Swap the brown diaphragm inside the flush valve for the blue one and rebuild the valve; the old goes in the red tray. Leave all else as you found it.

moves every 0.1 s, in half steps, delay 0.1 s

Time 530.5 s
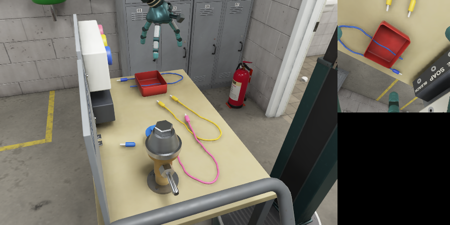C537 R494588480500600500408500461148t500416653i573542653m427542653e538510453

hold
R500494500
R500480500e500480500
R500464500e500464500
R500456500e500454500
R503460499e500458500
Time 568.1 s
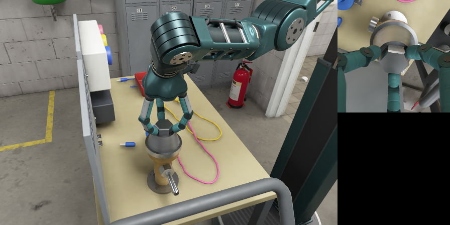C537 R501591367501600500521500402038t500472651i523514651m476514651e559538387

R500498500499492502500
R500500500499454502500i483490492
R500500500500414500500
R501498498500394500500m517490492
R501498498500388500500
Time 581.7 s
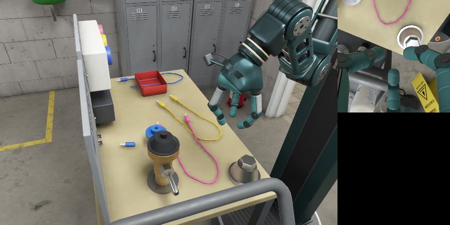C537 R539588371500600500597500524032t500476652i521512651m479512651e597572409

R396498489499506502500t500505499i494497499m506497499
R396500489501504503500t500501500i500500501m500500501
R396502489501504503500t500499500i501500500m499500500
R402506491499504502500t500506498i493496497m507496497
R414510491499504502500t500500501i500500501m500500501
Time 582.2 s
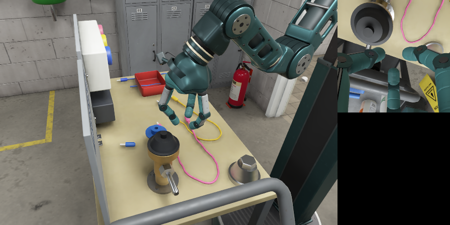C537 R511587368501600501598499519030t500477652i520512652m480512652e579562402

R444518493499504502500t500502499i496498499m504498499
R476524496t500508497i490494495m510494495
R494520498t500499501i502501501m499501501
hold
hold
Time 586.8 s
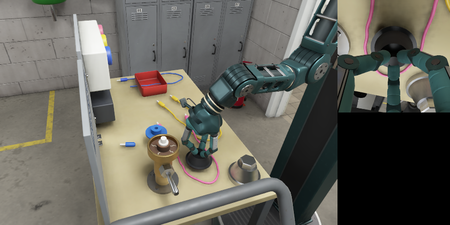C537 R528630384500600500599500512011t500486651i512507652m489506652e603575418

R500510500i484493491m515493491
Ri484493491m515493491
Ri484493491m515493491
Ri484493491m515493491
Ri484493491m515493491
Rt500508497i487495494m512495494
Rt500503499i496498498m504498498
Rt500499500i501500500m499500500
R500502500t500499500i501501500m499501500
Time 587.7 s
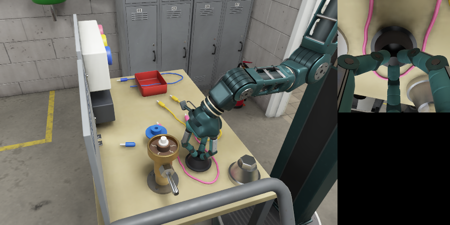C537 R528632384500600500599500512013t500484652i513508652m488507652e603575419

Rt500498500i501501500m499501500
Rt500498500i502501500m498501500
Rt500497500i502501500m498501500
Rt500499500i502501500m498501500
Ri502501500m498501500
Ri502501500m498501500
R500500500i502501500m498501500
R500490500m499500500
R500476500t500499499i500500501
R500450500t500499500i500500501m498501501
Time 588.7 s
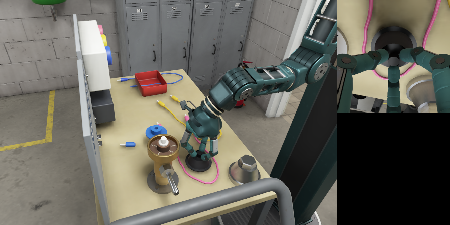C537 R528630384500600500599500512020t500482652i517510651m485509651e603575419

R500428500t500499501i501500501
R497410498t500499501
R495402497t500499501
R487400491501500498500
R475404483t500499500
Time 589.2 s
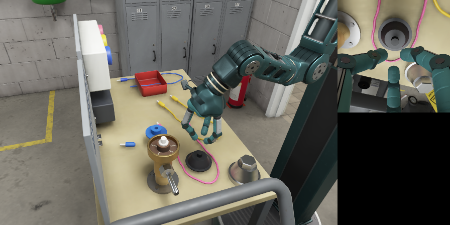C537 R528612384499600500599501512022t500481652i517510652m483510652e600574417

R456416472
R440436461
R424464452
R417486448
R422502451
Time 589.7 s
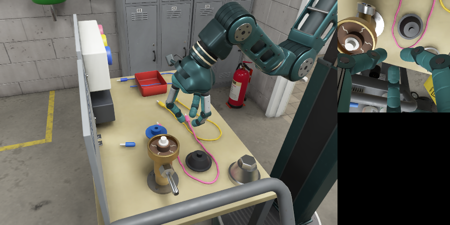C537 R515593376500600500599500512023t500480652i517510652m483510652e583566407

R435512457
R459520474
R485522490
R498516499
hold
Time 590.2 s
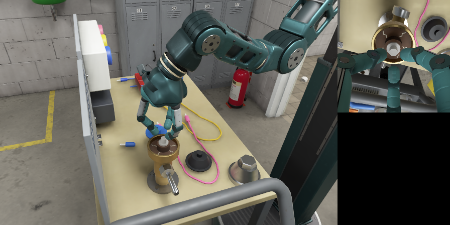C537 R501596367501600500599499512023t500480652i517510652m483510652e573558400

hold
R499512502
R499522502
R499526502
R500522500
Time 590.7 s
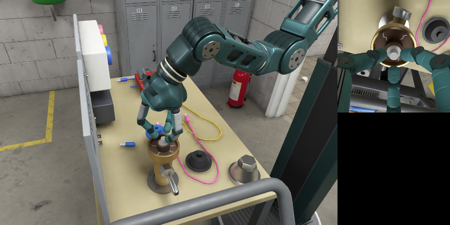C537 R501599367500600500599500512023t500480652i517510652m483510652e573559401

R500514500
hold
R500500500
Rt500502500i498499500m502499500
Rt500504500i496498500m504498500
Rt500504500i496497500
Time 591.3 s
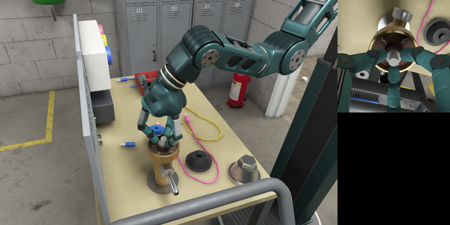C537 R501602367500600500599500512022t500480652i517510653m483510652e574559401

Rt500504500i495497500m504498500
Rt500504500i495497500m504498500
Rt500504500i495497500m504498500
Rt500501500i498499499m501499499
Rt500504497i493496495m507496495
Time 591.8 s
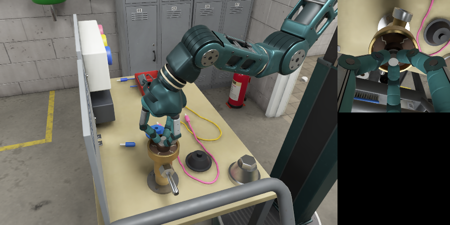C537 R501602367500600500599500512011t500486653i512507653m488507653e574559401

Rt500509495i487492491m513492492
Rt500512493i483490489m517490490
hold
hold
hold
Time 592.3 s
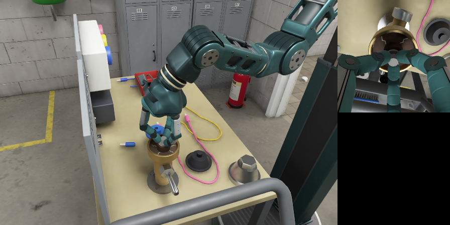C537 R501602367500600500599500512010t500487651i511506652m488507652e574559401

hold
hold
hold
R497500501
hold
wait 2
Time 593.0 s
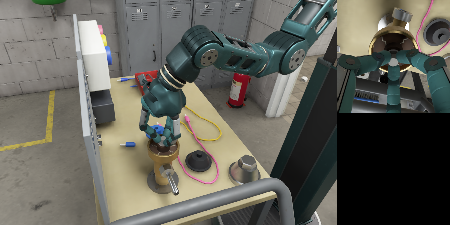C537 R501602367500600500599500512010t500487651i511506652m488507652e574559401

R498488499
R498474499
R498460499
R500450500
R500444500
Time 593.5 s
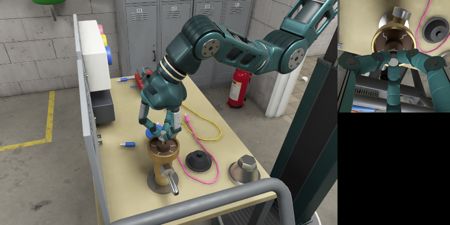C537 R501596367500600500599500512010t500487651i511506652m488507652e573558401

R499444502
R497444505
R497448515500504500500
R494464540500508500500
R489482568500512500500
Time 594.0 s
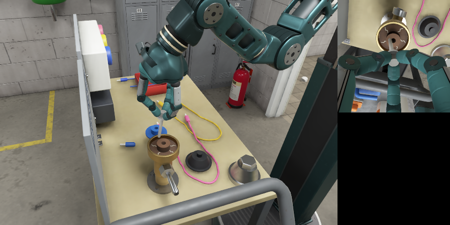C537 R500581369500600500599500510009t500487651i511506652m488507652e569555399

R486494590500516500500
R485500599500518500500
R484506603500518500500
R485516599501518498500
R488542581501516498500
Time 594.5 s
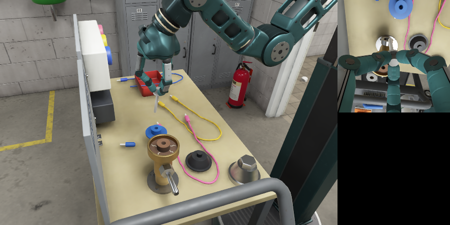C537 R496581394500600499600500495009t500487651i511506652m488507652e568558409

R490570561500512500500
R495582535502506501500
R498578513502502501500
R502558501
R501538498
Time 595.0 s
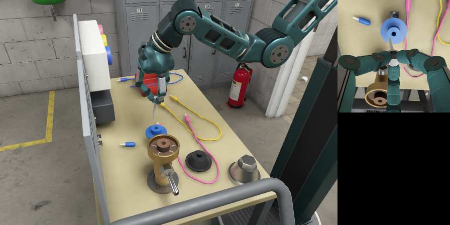C537 R495599405500600500599500488009t500487651i511506652m488507652e572562417

R500516500
hold
R500500500
hold
hold
R499502502499500494500
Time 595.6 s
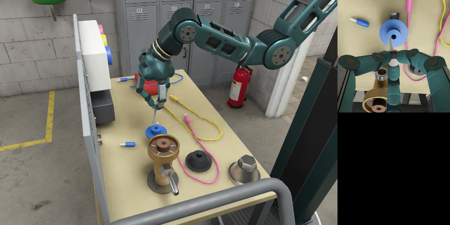C537 R495602405500600500599500488009t500487651i511506652m488507652e574563417

R499506502500500490500
R496512502497500486500
R496516502497500483500
R498514503
R499512502501500496500
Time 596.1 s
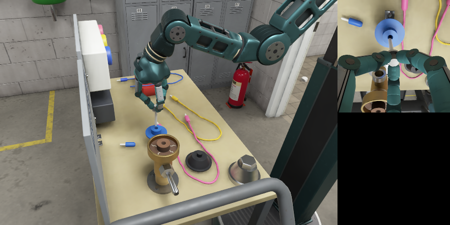C537 R494605406511599499599489488009t500487651i511506652m488507652e569560417

R500508500
hold
hold
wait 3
R503500499
hold
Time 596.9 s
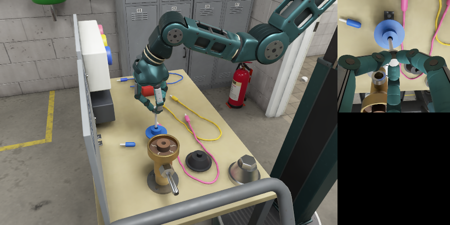C537 R494606406512599499599488488009t500487651i511506652m488507652e568560417

hold
hold
R500504500t500509496m517491489
R500508500
R500512500
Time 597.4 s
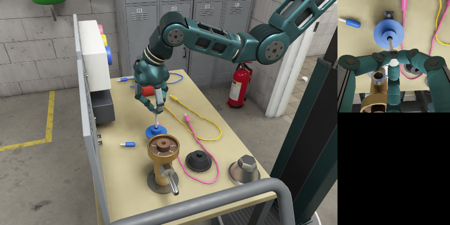C537 R494607406511599499599488488009t500487651i511506652m488507652e569560417

R500512500
R500520500
R500528500
R502534501
R500536500
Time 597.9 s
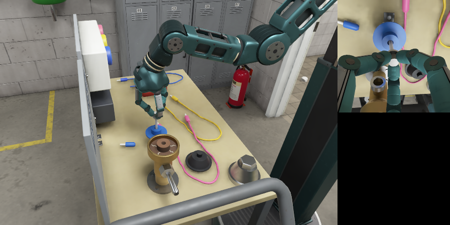C537 R494612406512599499599488488009t500487651i511506652m488507652e569560417

R500536500
R500534500
R500526500
R500518500
R500514500
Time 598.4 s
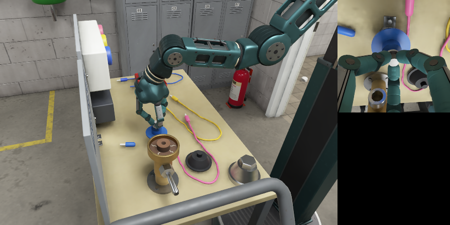C537 R495621406512599499599488488009t500487651i511506652m488507652e570561417

R500510500
R500506500
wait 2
Rt500507496i487493492m513493492
Rt500502499i495497498m505498498
Rt500499500i501500500m499500500
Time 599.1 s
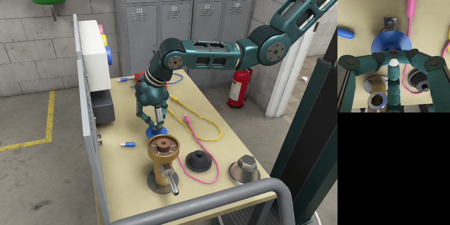C537 R495623406511599499599489488009t500487651i511506652m488507652e570561417

Rt500499500i501501500m499501500
Rt500498500i502501500m498501500
Rt500498500i502501500m498501500
Rt500497500i503502500m497502500
Ri502501500m498501500
hold
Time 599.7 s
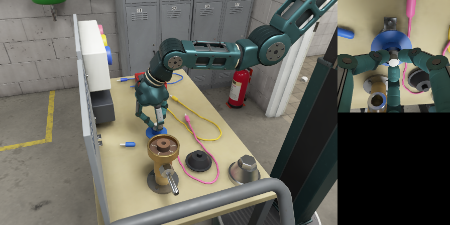C537 R495623406512599499599488488017t500483651i514508653m485509653e570561417

Ri502501500m499501500
R500496500t500499501
R500486500499500502500
R500472500499500504500t500499501
R500446500500500507500
R502422494502500508500t500499500
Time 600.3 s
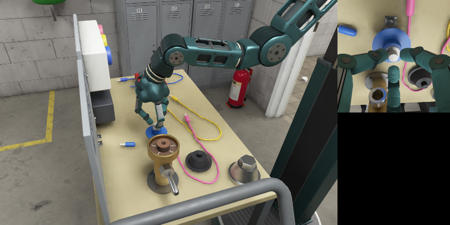C537 R494618406509600499599491488021t500481652i517510653m484509653e571561418

R506408477502500511500
R509410455502500511500t500497500i502501500m498501500
R514432427502500508500t500492500i507504500m493504500
R515458404t500492500i507504500m493504500
R516482392
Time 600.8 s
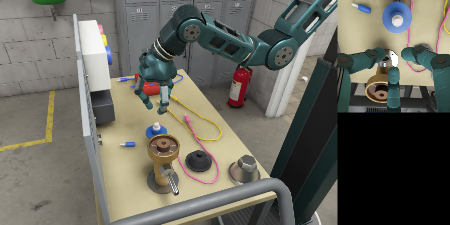C537 R497598394500600500599500487030t500476652i520512653m480511653e573562413

R517496390500500500500m497502500
R517506398
R516512414
R510518446
R504524476
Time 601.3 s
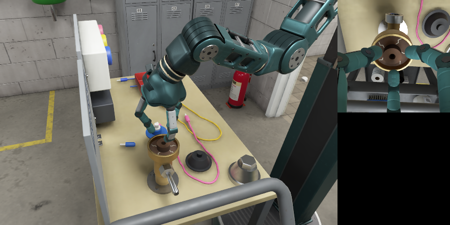C537 R501598368500600500599500488038t500472652i524514653m476514653e573558400

R501518496
hold
hold
hold
R499508502
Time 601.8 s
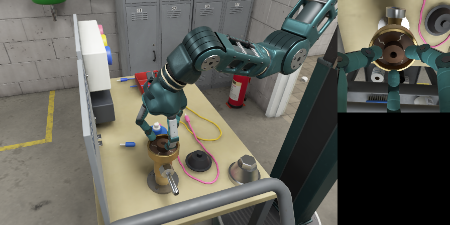C537 R501601367500600500599500487039t500472652i524514653m476514653e573558399

R499516502
R499520502
R500518500t500502500i497498500m503498500
R500512500t500508500i495497500m505497500
R500506500t500510500
